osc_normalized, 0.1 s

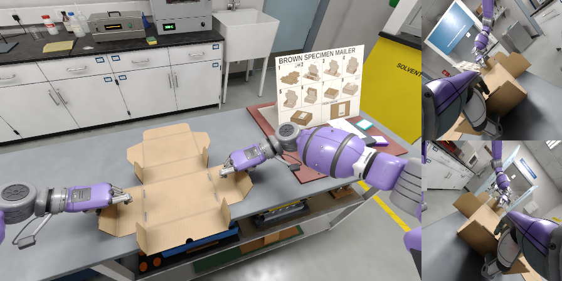R 456 -190 30, 16 35 -92, -6 94 35, 30, tips 16 15 107, 16 76 107, 6 43 74, -10 40 66. L 457 156 31, 16 -35 -92, 6 94 -35, 31, tips 17 -14 107, 16 -77 107, 6 -44 74, -10 -40 66. Base. Head -17 46. Camera 145 -24 560, 67 -21 -72, -30 -96 0

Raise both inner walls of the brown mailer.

[0.005, 0.017, 0.010, -0.038, 0.000, -0.006, 0.42, 0.000, 0.000, 0.000, 0.000, 0.000, 0.000, 0.000, 0.000, 0.000, 0.000, 0.000, 0.000, 0.000, -0.018, 0.010, 0.035, -0.013, 0.005, 0.40, 0.000, 0.000, 0.000, 0.000, 0.000, 0.000, 0.000, 0.000, 0.000, 0.000, 0.000, 0.000, 0.000, 0.000, 0.000, 0.000, 0.000]
